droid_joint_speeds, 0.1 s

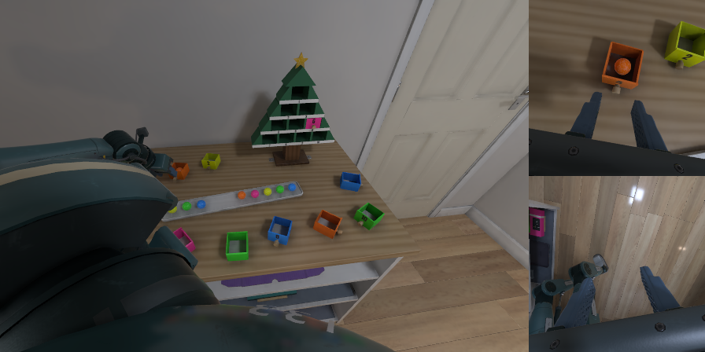R joints 19 125 -41 134 104 -56 36, 248 -420 118, -1 0 -100, -26 -97 1, 60. L joints 86 124 -106 112 -115 44 -143, 257 639 64, 42 32 -84, 61 -79 0, 40. Torso joints 405. Base. Head 41 41. Camera 93 55 491, 57 50 -65, 66 -75 0

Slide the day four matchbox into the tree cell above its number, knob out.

[0.00, 0.00, 0.00, 0.00, 0.00, 0.00, 0.00, 0.46, 0.00, 0.00, 0.00, 0.00, 0.00, 0.00, 0.00, 0.64, 0.000, 0.000, 0.000, 0.00, 0.00, 0.00]
